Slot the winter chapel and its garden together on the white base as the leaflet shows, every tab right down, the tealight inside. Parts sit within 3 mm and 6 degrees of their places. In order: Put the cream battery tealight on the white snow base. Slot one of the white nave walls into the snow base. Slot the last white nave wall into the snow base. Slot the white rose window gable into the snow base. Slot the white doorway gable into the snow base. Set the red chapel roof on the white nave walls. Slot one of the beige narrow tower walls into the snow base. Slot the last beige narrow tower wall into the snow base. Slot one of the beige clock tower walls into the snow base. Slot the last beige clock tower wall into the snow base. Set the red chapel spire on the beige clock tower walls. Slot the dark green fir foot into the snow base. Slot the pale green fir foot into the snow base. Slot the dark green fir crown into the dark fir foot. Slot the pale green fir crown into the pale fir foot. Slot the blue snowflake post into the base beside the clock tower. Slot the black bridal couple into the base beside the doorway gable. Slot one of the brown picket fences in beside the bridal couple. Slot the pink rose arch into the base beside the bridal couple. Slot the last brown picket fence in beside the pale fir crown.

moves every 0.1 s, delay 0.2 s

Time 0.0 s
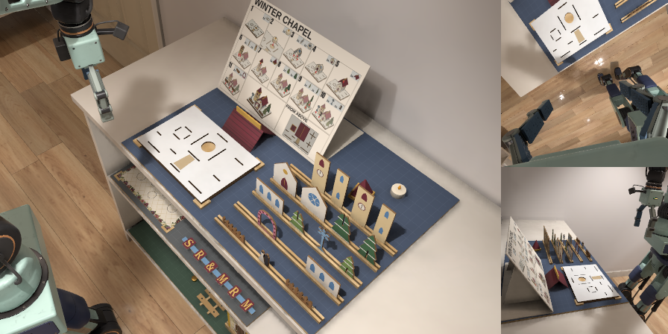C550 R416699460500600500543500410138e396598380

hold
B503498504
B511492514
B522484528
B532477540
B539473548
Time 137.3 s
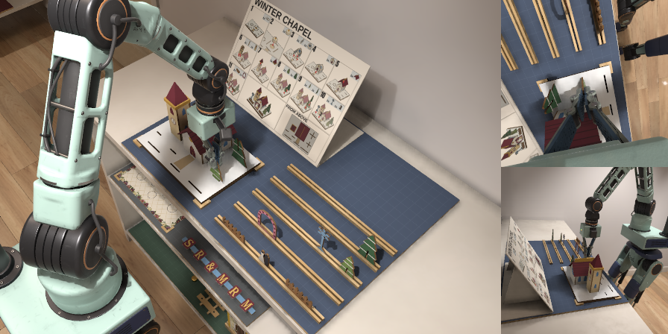C550 R478750459500600500425500434003e441615414

R500506500
R500506500
R500506500
R500500500
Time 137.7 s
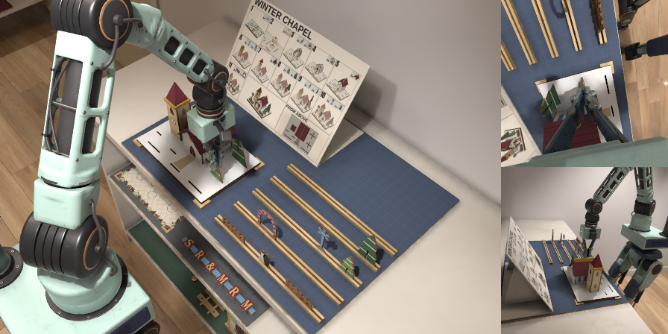C550 R478752459500600500425500434003e442616415

hold
hold
hold
hold
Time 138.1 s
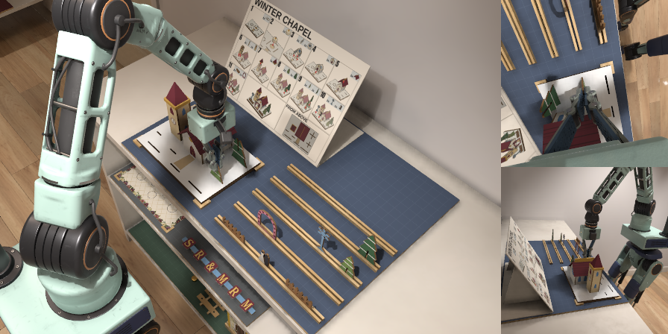C550 R478752459500600500425500434003e442616415

hold
R500500500500500500510
R499500500500500500509
hold
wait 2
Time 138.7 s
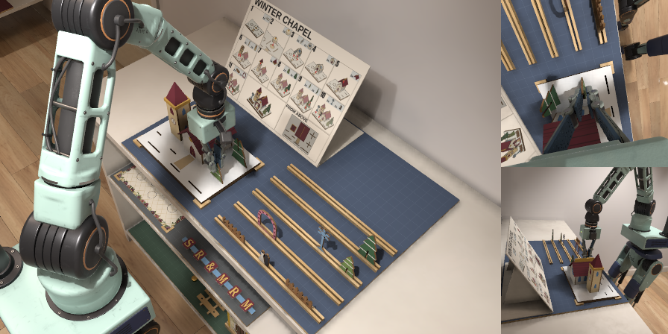C550 R477752459500600500425500434015e441616415

R500494500
R500484500
R501478499
R503476498500500500507
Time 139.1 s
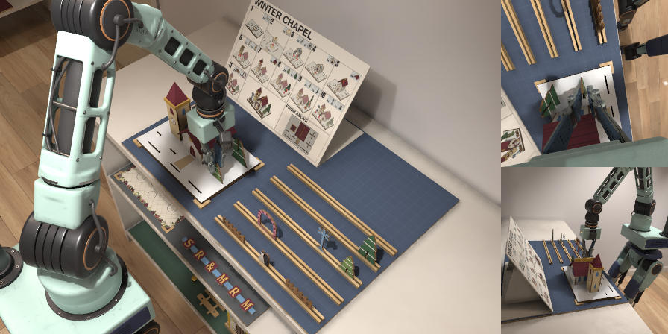C550 R477750459500600500425500433015e441614413

R509477494
R517479490
R525482486
R532485481
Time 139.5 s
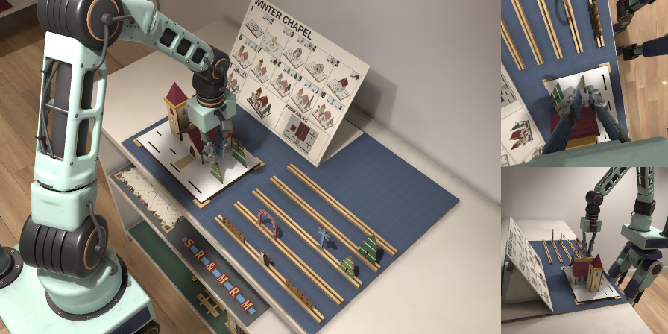C550 R480740457500600500425500433022e440610407

R537487477
R540490475
R543492473
R545494472
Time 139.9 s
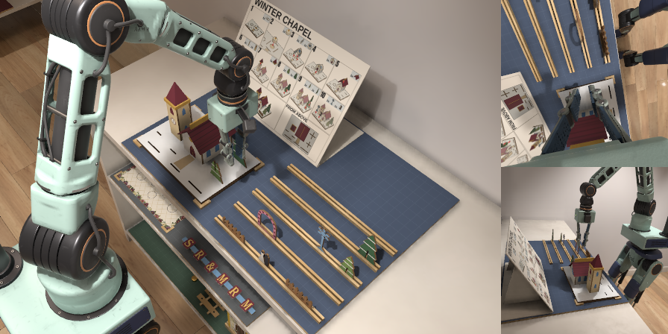C550 R494734448500600500425500433022e445608402

R546496471
R546497472
R546499472
R547500471
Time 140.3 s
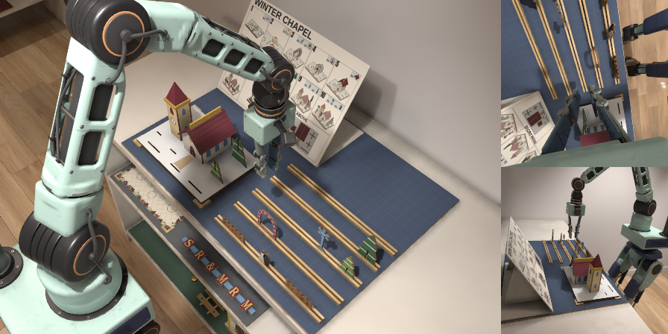C550 R514731436500600500425500433022e455610400

R546501471
R545502471
R545503470
R544504471
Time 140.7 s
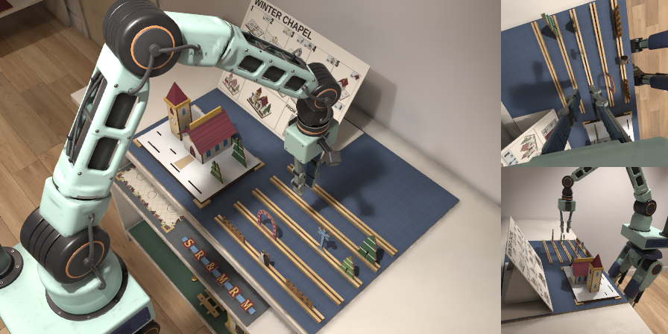C550 R535731423499600500425499433022e467616398

R543505472
R540506474
R535507476
R529508479
